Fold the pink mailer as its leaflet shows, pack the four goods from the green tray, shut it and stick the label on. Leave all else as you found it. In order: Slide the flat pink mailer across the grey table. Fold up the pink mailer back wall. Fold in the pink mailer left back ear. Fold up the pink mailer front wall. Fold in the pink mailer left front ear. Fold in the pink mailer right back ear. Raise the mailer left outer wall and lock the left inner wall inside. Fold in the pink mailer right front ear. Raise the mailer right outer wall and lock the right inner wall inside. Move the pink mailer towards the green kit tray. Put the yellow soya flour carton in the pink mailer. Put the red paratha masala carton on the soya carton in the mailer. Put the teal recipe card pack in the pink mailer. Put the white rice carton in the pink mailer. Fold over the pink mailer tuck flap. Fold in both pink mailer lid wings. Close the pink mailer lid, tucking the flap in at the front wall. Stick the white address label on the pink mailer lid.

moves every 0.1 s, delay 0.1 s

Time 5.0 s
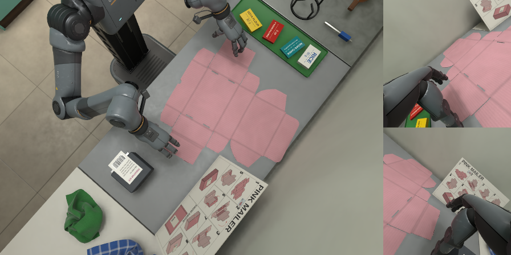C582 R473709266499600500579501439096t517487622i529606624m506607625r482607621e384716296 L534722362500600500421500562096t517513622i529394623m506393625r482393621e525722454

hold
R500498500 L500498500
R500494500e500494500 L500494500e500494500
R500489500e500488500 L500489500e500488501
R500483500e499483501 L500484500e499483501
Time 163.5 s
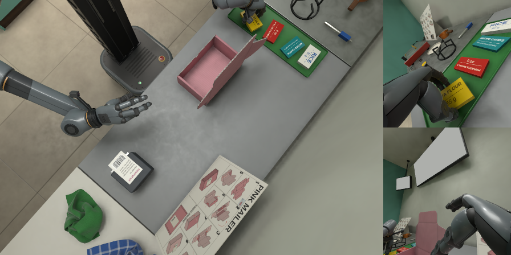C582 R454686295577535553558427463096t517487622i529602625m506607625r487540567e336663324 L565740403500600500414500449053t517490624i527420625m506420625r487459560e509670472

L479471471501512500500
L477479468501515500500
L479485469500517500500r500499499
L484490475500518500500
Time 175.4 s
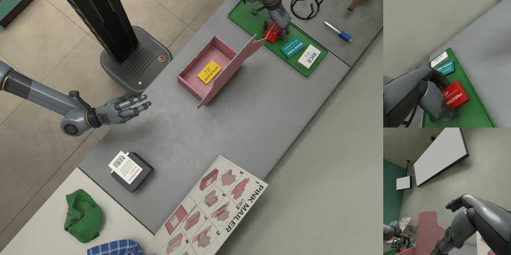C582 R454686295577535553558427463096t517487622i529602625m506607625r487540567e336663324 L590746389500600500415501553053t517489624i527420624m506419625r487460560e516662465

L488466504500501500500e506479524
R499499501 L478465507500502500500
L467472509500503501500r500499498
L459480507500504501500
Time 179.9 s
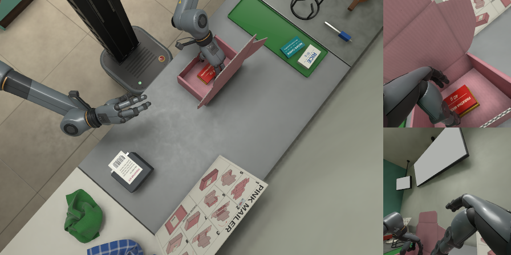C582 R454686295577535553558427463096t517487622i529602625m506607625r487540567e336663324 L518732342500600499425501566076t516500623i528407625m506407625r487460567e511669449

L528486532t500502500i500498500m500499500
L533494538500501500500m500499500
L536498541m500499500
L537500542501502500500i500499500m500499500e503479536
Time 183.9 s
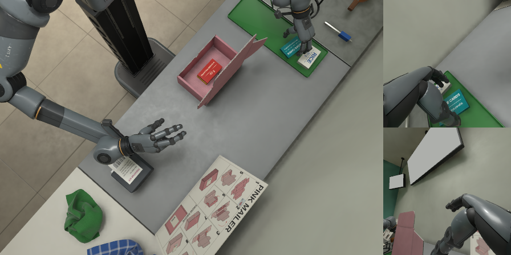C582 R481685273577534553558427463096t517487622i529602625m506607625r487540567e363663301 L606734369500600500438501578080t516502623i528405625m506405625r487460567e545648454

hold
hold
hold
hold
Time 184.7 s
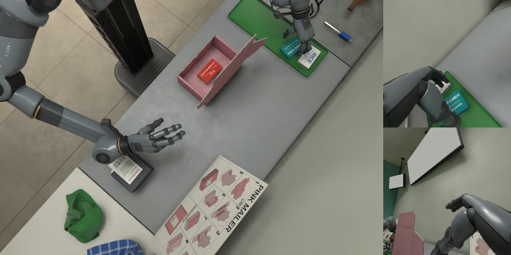C582 R480685272578534553557427462096t517487622i529602625m506607625r487540567e363663302 L606736368500600500438501578080t516502623i528405625m506405625r487460567e545649454

L499516501
L499514501
L500512500
L500508500501500500500
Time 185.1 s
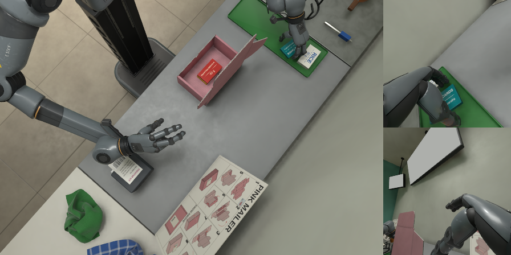C582 R481685272578534553558427462096t517487622i529602625m506607625r487540567e363663302 L605744369500600500438501578080t516502623i528405625m506405625r487460567e544654452

hold
hold
hold
L500499500
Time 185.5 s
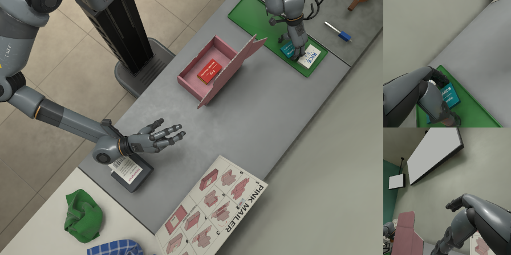C582 R481686272578534553558427462096t517487622i529602625m506607625r487540567e363663302 L605746369500600500438500578080t516502623i528405625m506405625r487460567e544655451

hold
L501500500
L501499500
hold
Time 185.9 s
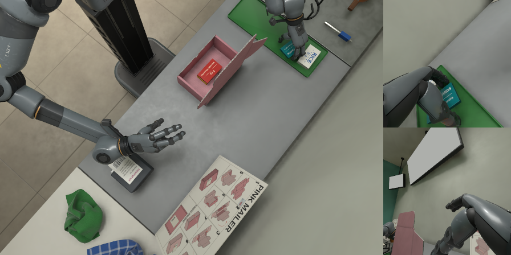C582 R481685272578534553558427462096t517487622i529602625m506607625r487540567e363663302 L606746369500600500438500578080t516502623i528405625m506405625r487460567e544655451

hold
L500500500
hold
Lt501494500i500504500m500505500
hold
Lt500494500i500504500m500505500
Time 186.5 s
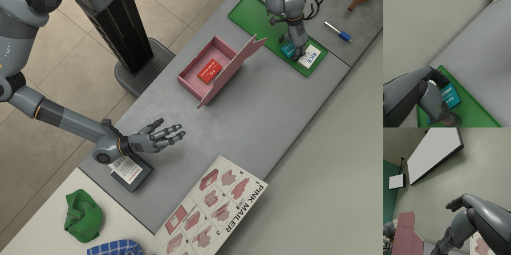C582 R481685272578534553558427462096t517487622i529602625m506607625r487540567e363663302 L606746369500600500438500578079t516501623i528406625m506406625r487460567e544655451

Lt500494500i500504500m500505500
Lt500494500i500504500m500505500
Lt500495500i500504500m500505500
Lt500495500i500504500m500505500
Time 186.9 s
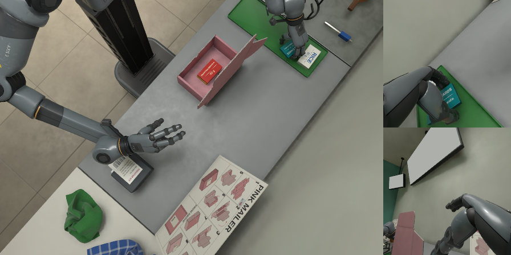C582 R481685272578534553558427462096t517487622i529602625m506607625r487540567e363663302 L606746369500600500438500578065t517493623i527411625m506413625r487460567e544655451

Lt500495500i500504500m500505500
Li500504500m500505500
Lt500501500i500505500m500500499
Li500505500
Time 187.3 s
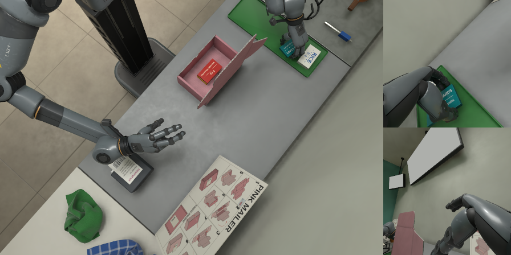C582 R481685272578534553558427462096t517487622i529602625m506607625r487540567e363663302 L606746369500600500438500578056t517489623i527416625m506417625r487460567e544655451

Li500505500m500499500
Lt500496500i500500499m500502500
Lt501491500i500501500m500504500r500500498
Lt501487499i500502499m500506499r500500497
Li500504500
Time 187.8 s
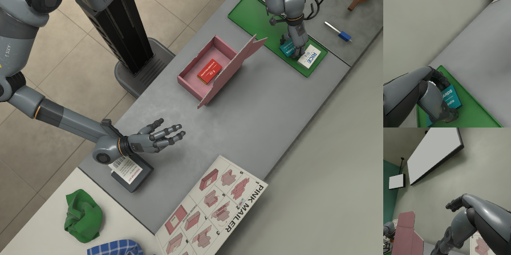C582 R481685272578534553558427462096t517487622i529602625m506607625r487540567e363663302 L606746369500600500438500578055t517489623i527418624m506417624r487460566e544655451

Li500506500m500506499r500500497
Lt500490499m500507499r500500497
hold
Lr500500497
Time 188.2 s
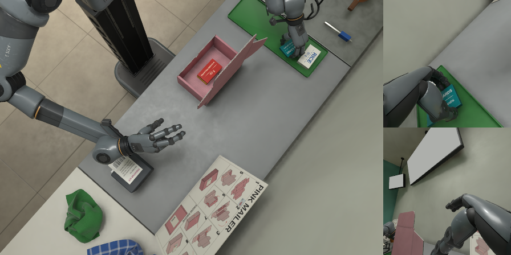C582 R481685272578534553558427462096t517487622i529602625m506607625r487540567e363663302 L606746369500600500438500578053t517488623i527418625m506418624r487460562e544655451

hold
hold
Lt501489499m500506499r500499497
L500501500
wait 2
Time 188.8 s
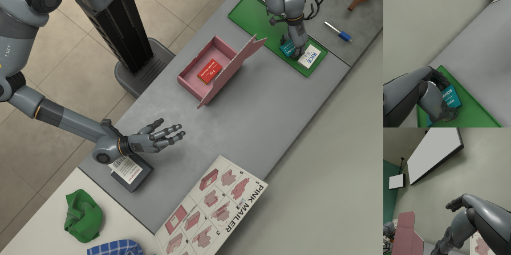C582 R481685272578534553558427462096t517487622i529602625m506607625r487540567e363663302 L606746369500600500438500578053t517488623i527419625m506418624r487459558e544655451

L494483504r500499499
L488468509
L479467516499499500500t500491499i500505499m500505499r500499499
L469477522499498501500t500494500i500505500m500505500r500499500
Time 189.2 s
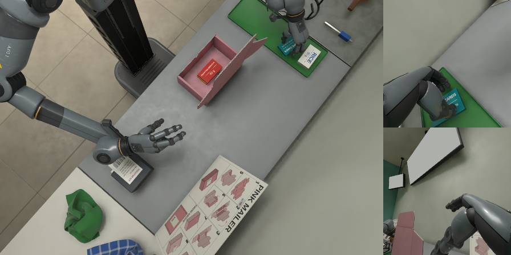C582 R481686272578534553558427462096t517487622i529602625m506607625r487540567e363663302 L603739370500600500438500578039t517479623i526423625m506423623r487458557e544651456

L463485526500498501500t499503501i500501500m500500501r500502510
L474493518t500501501i500503500m500503501
Lt500500501i500504500m500503501
hold
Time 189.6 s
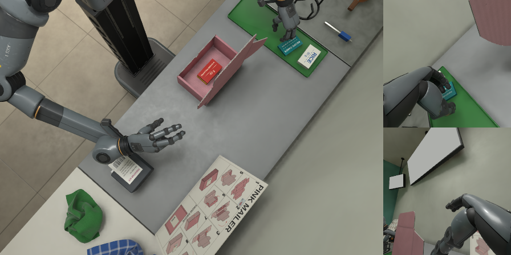C582 R480685272578534553557427463096t517487622i529602625m506607625r487540567e363663302 L591732379500600500436500577034t517476623i526426624m506426624r487459561e539644470

L501501499500500500500t500497500i500504500m500504500r500500501
Lt500496500i500504500m500505500
Lt500496500i500504500m500505500
Li500504500m500505500
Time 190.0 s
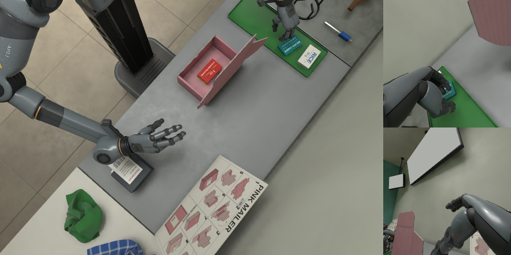C582 R481686272578534553558427462096t517487622i529602625m506607625r487540567e363663302 L591732379500600500436500577026t517474623i525431624m506431624r487460566e539644471

Lt500497500i500504500m500505500
Lt500496500i500504500m500505500
Li500504500m500505500
Lt500496500i500504500m500505500
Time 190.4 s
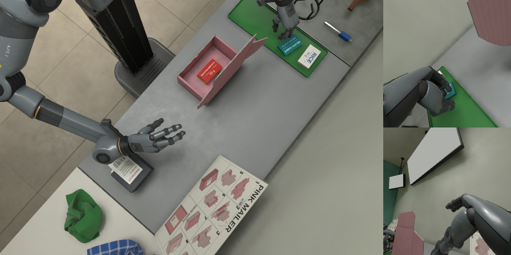C582 R481685272578534553558427462096t517487622i529602625m506607625r487540567e363663302 L591732380500600500436500577017t517470624i525436624m506437625r487460566e539644471

Lt500496500i500504500m500505500
Lt500496500i500504500m500505500
Lt500496500i500504500m500505500
Lt500496500i500504500m500505500
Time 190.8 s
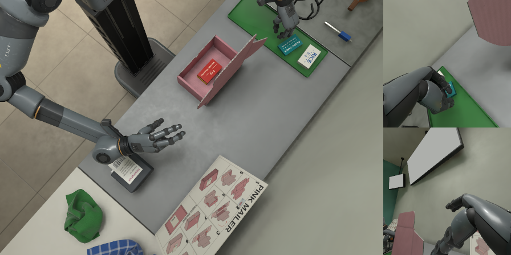C582 R481685272578534553558427462096t517487622i529602625m506607625r487540567e363663302 L591732380500600500436500577008t517466624i525440624m506443625r487460566e539644471

Lt499496500i500504500m500504500
L501500500t499504500i500496500m500493500
L505500498500501500500t500511500i501489500m500486500
L509501497t500503500i500497500m500494500
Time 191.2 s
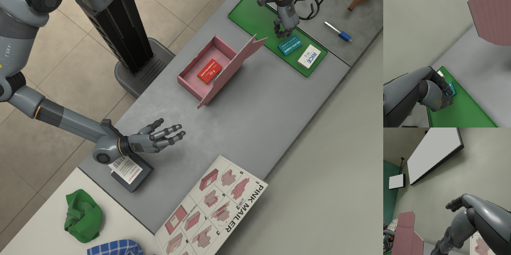C582 R481685272578534553558427462096t517487622i529602625m506607625r487540567e363663302 L591732380500600500436500577000t517462624i524444625m506447625r487460566e539644471

L511501496500501500500t500505500i500495500m500494500
L511501496500502500500t500502500i500498500
L510501496t500509500i501491500m500491500
L510501497500501500500t500502500i500498500m500498500
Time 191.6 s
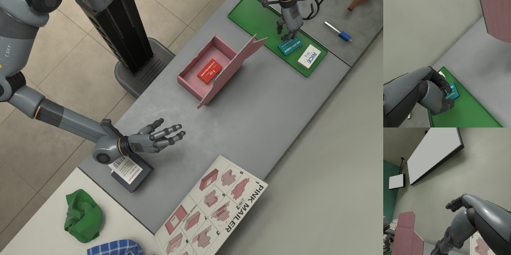C582 R481686272578534553558427462096t517487622i529602625m506607625r487540567e363663302 L595733378500600500438500578016t517469624i525437624m506437625r487460566e541645467

L510501497500502500500t500506500i501494500m500494500
L511501497t500502500i500498500m500498500
L511501496500501500500t500508500i501492500m500492500
L510501496500502500500t500503500i500498500m500498500
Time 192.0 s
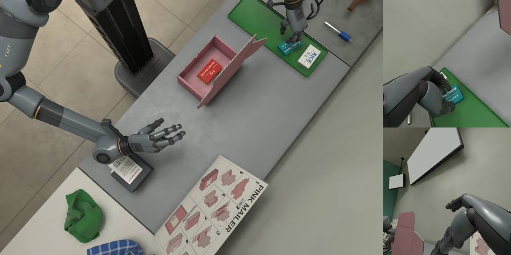C582 R481685272578534553558427462096t517487622i529602625m506607625r487540567e363663302 L600733376500600500439500580028t517475624i526431625m506431625r487460566e542645464

L510501496t500507500i501494500m500494500
L511501497500501500500t500502500i500498500m500498500
L510502497500501500500t500507500i501493500m500493500
L511501497500502499500t500502500i500498500m500498500
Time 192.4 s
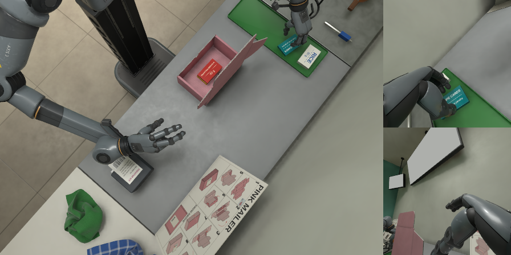C582 R481685272578534553558427462096t517487622i529602625m506607625r487540567e363663302 L604734375499600500441500581039t517481624i526425625m506425625r487460566e544645460

L511501497t500507500i501494500m500493500
L509501496500501500500t500511500i501490500m500490500
Lt500516500i501485500m500485500
Lt500516500i501485500m500484500
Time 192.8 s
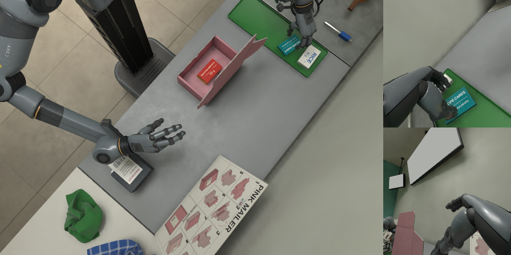C582 R481685272578534553558427462096t517487622i529602625m506607625r487540567e363663302 L608735373500600500443500582048t517485624i526421625m506420625r487460566e546646456

L500499500i501489500
hold
Li500498500
hold
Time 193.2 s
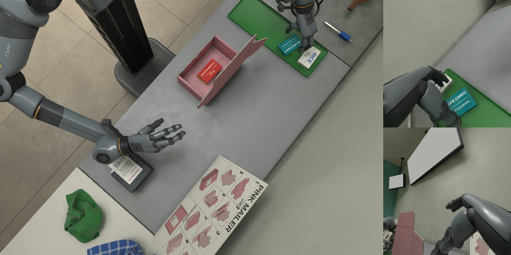C582 R481685272578534553558427462096t517487622i529602625m506607625r487540567e363663302 L609735373500600500443500582084t516503624i528403625m506402625r487460566e546645455

L500503500
L499513502
L498521503
L498520502
L499516501
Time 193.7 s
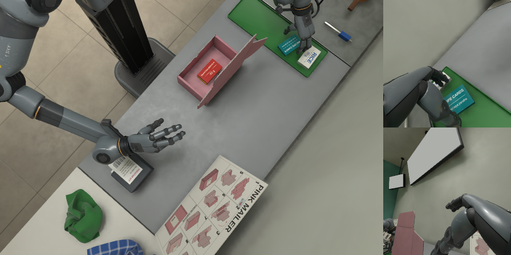C582 R481685272578534553558427462096t517487622i529602625m506607625r487540567e363663302 L608740374500600500443500582084t516504624i528403625m506402625r487460566e545648454

L500515501
L500513500
L500507500
hold
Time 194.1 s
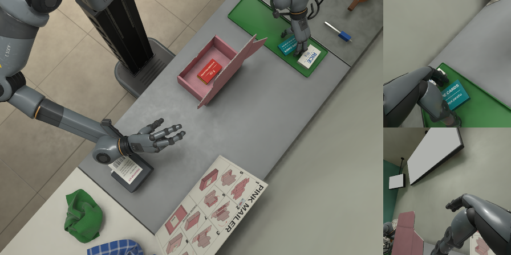C582 R481685272578534553558427462096t517487622i529602625m506607625r487540567e363663302 L608746374500600500443500582084t516504624i528403625m506402625r487460566e545652452

hold
L500501500
L500502500t500498500i500502500m500502500
Lt500496500i500505500m500504500
Lm500505500
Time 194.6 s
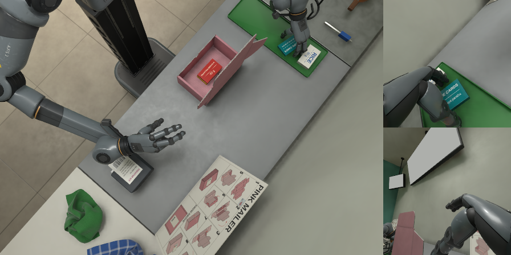C582 R480685272578534553558427462096t517487622i529602625m506607625r487540567e363663302 L608747374500600500443500582083t517503624i528404625m506403625r487460566e545653451

Lt500496500i500504500
Lt500496500i500504500m500505500
Lt500496500i500504500m500505500
Lt500496500i500504500m500505500
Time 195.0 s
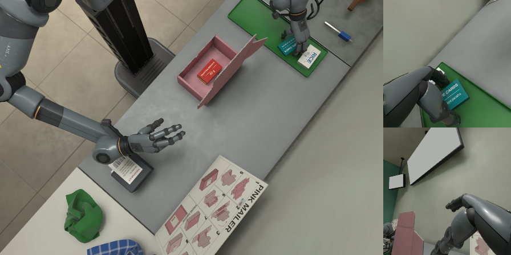C582 R480685272578534553558427462096t517487622i529602625m506607625r487540567e363663302 L608747374500600500443500582074t517499624i528409625m506407625r487460566e545653451

Lt500496500i500504500m500505500
Lt500495500i500504500m500505500
Li500505500m500505500
Lt500495500i500505500m500505500
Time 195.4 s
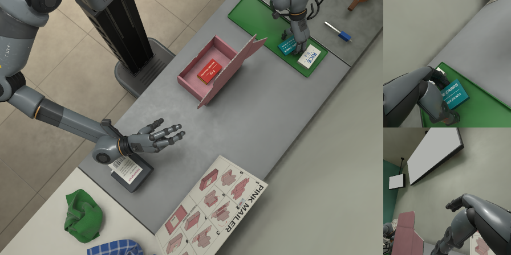C582 R480685272578534553558427462096t517487622i529602625m506607625r487540567e363663302 L608747374500600500443500582066t516496624i527414625m506413624r487460566e545653451

Lt500495500i500505500m500505500
Li500505500m500505500
Lt500495500i500505500m500505500
Lt501495500i500505500m500505500
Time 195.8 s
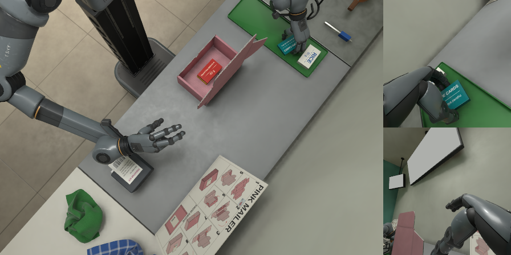C582 R480685272578534553558427462096t517487622i529602625m506607625r487540567e363663302 L608747374500600500443500582058t516493623i527419625m506418625r487460566e545653451

Lt501499500i500505500m500505500
Lt501496500i500501500m500501500
Lt501491500i500502499m500502499r500500498
Lt500486500i500503500m500503499r500500497
Lt500487500i500504500
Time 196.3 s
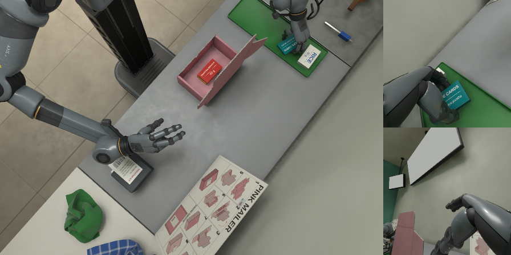C582 R480685272578534553558427462096t517487622i529602625m506607625r487540567e363663302 L608747374500600500443500582055t517493623i526421625m506421625r487460566e545653451

Li500506499m500505499r500500497
Lm500506499r500500497
hold
L500499500t501487499i500506500r500500497
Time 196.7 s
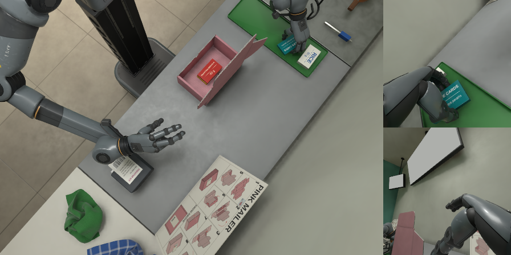C582 R480685272578534553557427463096t517487622i529602625m506607625r487540567e363663302 L608747374500600500443500582054t516491624i526421625m506421624r487460563e545653451

L496484503500499500500
L490469506t501486499r500499497
L479467511500499500500m500506499
L468475516500498500500t501487499r500499498
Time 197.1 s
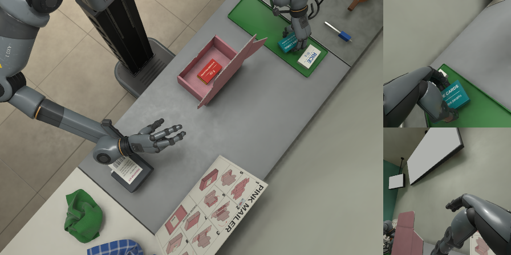C582 R481686272578534553558427462096t517487622i529602625m506607625r487540567e363663302 L606741375500600501442499582053t516491624i526421625m506421625r487460559e544649457

L460484520500497500500e486484536
L456490522499497500500
L455492523499498501500r500499499
L455492522500497501500
